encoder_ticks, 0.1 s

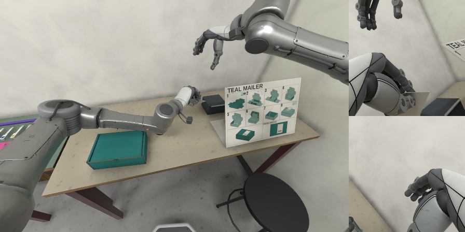R joints 78 70 -51 120 69 -59 44, 673 -159 1237, 27 18 -95, 80 51 33, 84, tips 10 1 134, 24 101 135, 7 101 136, -11 102 131. L joints 72 35 -88 107 -24 -51 120, 650 -147 1050, 50 -57 -65, -64 27 -72, 0, tips 18 -46 133, 25 -59 134, 6 -57 134, -11 -55 132. Torso joints 721. Base. Camera 145 -13 1424, 72 -3 -69, -5 -100 -1
2940,2839,1465,3412,2839,1380,2545,84,10,1,134,24,101,135,7,101,136,-11,102,131,2867,2443,1050,3261,1772,1471,3411,0,18,-46,133,25,-59,134,6,-57,134,-11,-55,132,721,0,0,2048

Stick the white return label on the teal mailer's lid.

2945,2838,1465,3419,2835,1373,2553,84,11,2,134,24,101,135,7,100,136,-11,102,131,2864,2449,1053,3270,1770,1468,3412,0,14,-53,130,23,-54,133,6,-53,133,-11,-55,132,721,-29,26,2083
